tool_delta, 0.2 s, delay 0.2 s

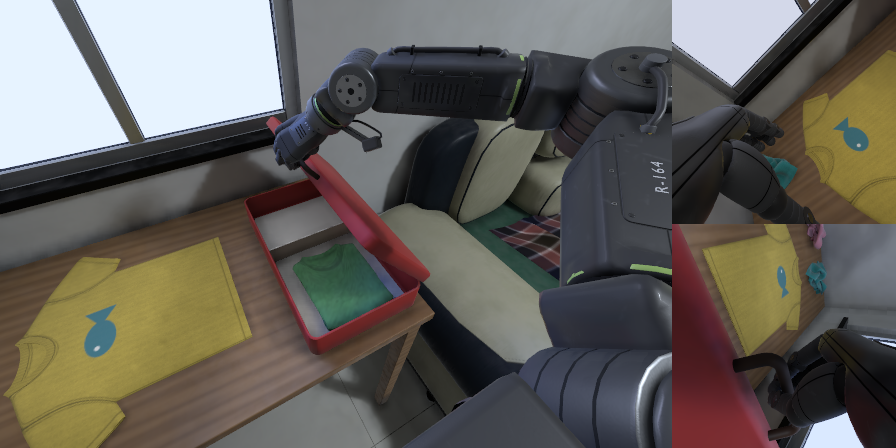R -71 313 481, -14 77 63, -86 22 -46, 0, tips 14 36 102, 18 43 104, 4 46 104, -11 47 103, -24 44 92. L -492 281 91, 0 100 0, 47 0 -88, 81, tips 13 10 103, 18 -89 104, 3 -90 105, -11 -90 102, -24 -88 86. Base. Head -28 45. Camera 630, 0 71 71, 100 0 0

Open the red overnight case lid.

R496486494499501502500t501517492i499493497m500497498r500496498l500500500 L500501500500500500500 E501500
